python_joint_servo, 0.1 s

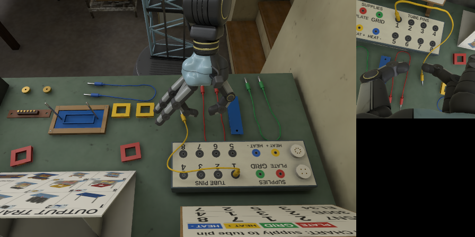R joints -23 51 -6 103 43 0 51, 814 218 138, 46 7 -89, 26 -96 6, 28, tips 0 -27 158, 30 125 157, 0 24 160, -30 125 157. Torso joints 701. Camera 1130 192 678, -48 -7 -88, -11 99 -2
arm.servo_j([-0.393, 0.884, -0.112, 1.793, 0.744, -0.006, 0.887])
arm.gripper.move(0.028)
arm.move_thumb(0.000, -0.027, 0.158)
arm.move_index(0.030, 0.125, 0.157)
arm.move_middle(0.000, 0.024, 0.160)
arm.move_ring(-0.030, 0.125, 0.157)
torso.move(0.701)

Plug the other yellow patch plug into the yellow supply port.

arm.servo_j([-0.247, 0.859, 0.013, 1.878, 0.677, -0.040, 0.821])
arm.move_index(0.030, 0.124, 0.157)
